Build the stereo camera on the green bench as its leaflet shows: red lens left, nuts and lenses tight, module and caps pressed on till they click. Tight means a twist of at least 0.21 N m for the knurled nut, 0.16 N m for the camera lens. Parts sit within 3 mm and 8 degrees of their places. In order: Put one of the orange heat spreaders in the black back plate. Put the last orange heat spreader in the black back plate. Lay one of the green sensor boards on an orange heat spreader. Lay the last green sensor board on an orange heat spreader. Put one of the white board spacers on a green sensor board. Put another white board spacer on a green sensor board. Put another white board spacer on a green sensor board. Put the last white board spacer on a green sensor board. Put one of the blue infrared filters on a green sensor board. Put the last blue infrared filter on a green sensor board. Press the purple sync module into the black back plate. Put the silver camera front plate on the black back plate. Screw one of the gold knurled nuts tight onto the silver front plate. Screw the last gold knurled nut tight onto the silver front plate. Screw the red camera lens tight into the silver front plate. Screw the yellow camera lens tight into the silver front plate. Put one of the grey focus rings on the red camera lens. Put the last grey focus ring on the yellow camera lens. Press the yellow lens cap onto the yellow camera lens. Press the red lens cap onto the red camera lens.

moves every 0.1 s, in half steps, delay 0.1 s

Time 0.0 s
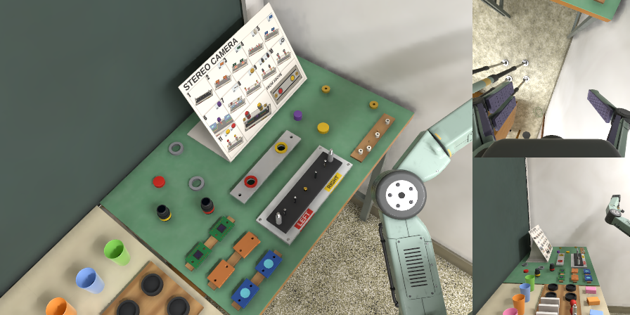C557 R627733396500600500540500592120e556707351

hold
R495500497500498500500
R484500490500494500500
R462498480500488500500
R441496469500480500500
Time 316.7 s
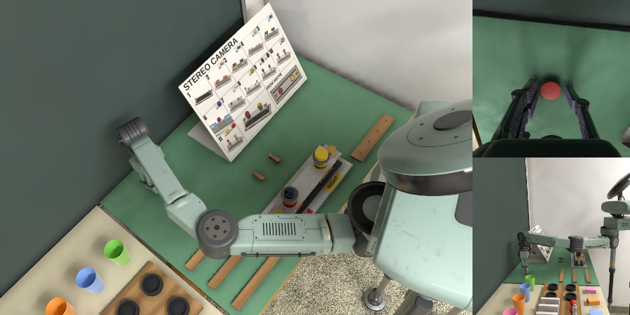C557 R404794419500600500558500582047e460741348

hold
hold
hold
hold
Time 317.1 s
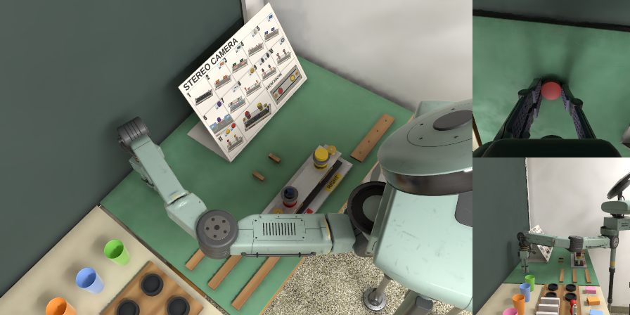C557 R404794419500600500558500582036e460741348

hold
hold
hold
R500488500
R503474500
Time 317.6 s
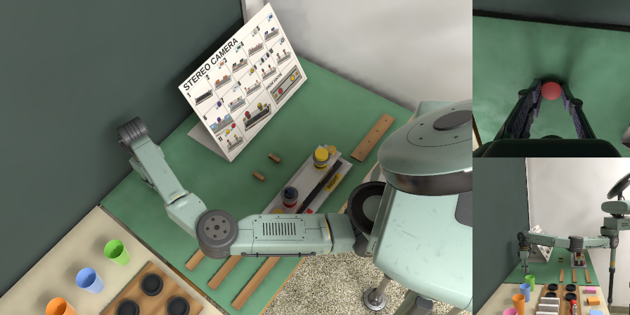C557 R404793419500600500558500582035e460741348

R515460495
R529450491500498500500
R554448483
R577450476
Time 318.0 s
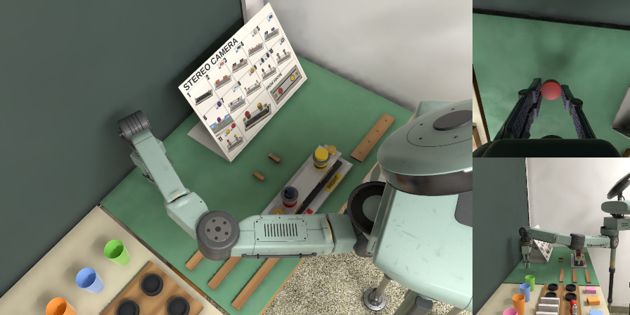C557 R409784417499600500557500582035e461737346

R589456471
R592464472500498497500
R596468471
R597468469
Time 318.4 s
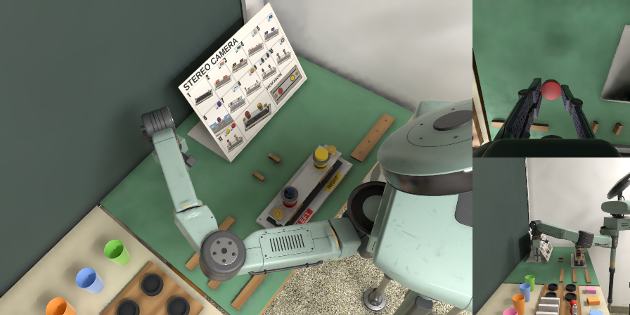C557 R428775411498600500556501583035e464732332

R597470469
R596470471499498496500
R596470471
R596470471
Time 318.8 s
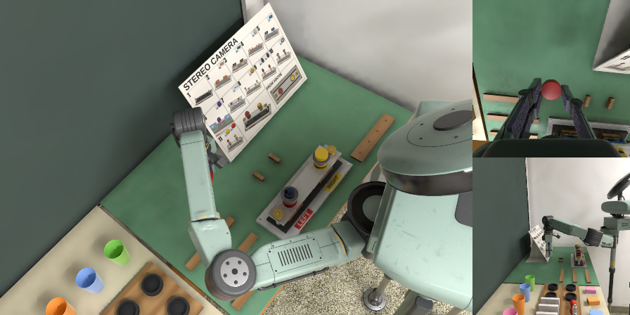C557 R449768405499600500556500583035e469728320

R596470471
R597470472500498497500
R597470472
R594470472
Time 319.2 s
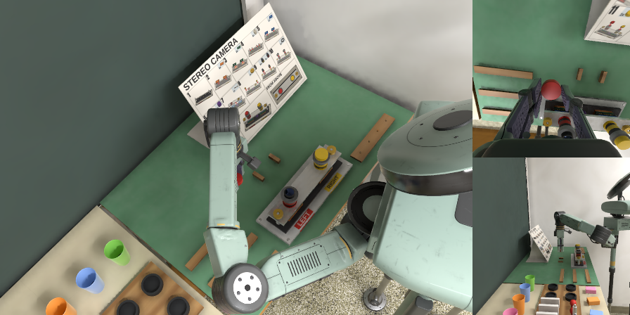C557 R470762398499600500555500584035e475724311

R597472469e529474475
R596476471
R590482473500498497500
R580492476
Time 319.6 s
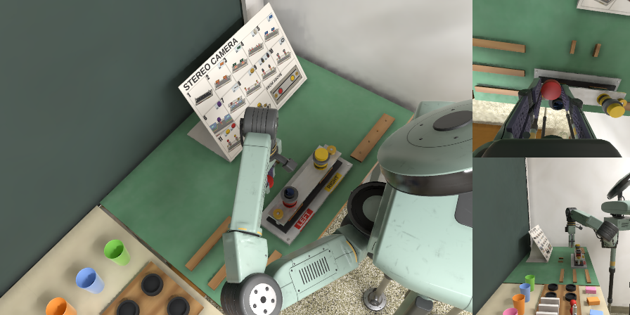C557 R491756392499600501555500584035e481719305

R562508481
R542520488
R522522495e505502493
R507518499
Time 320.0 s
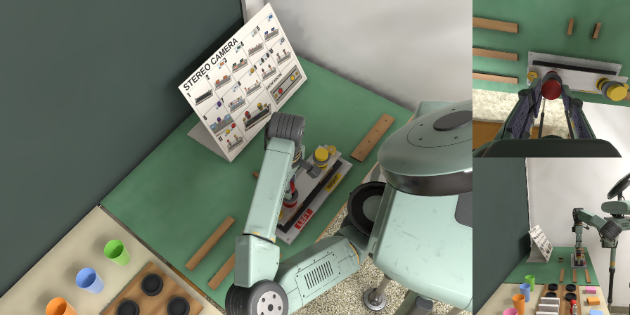C557 R503758388500600500554500584035e483718302

R501512502
R500506500
R500502500
hold
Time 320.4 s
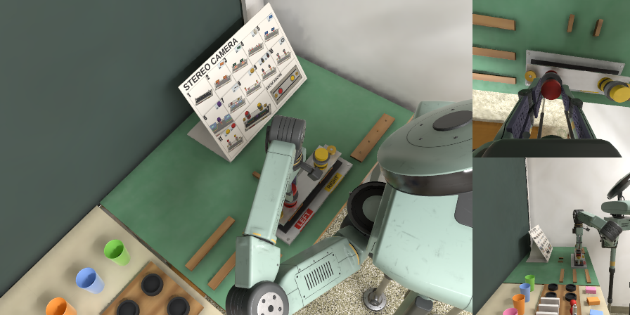C557 R504761388500600500554500584035e483718302

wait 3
R500508500
R500514500
R500514500
R500512500
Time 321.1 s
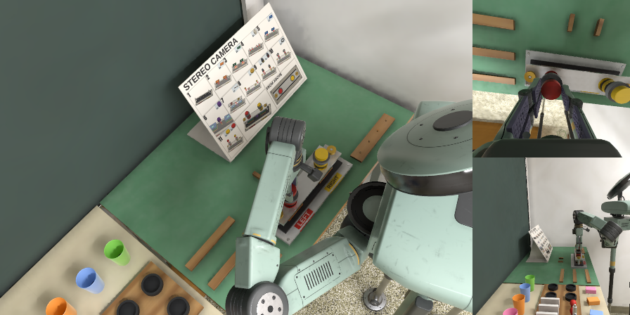C557 R504762388500600500554500584035e483719302

R499512498
R499512498
R500510500
R500508500
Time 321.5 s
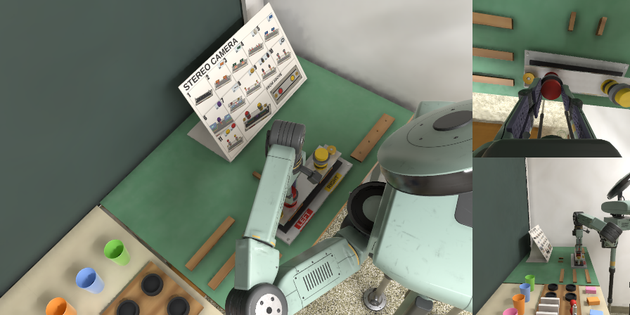C557 R504765388500600501554499584035e483721301

hold
hold
R497502500
R497498500
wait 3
R499498498500498500515
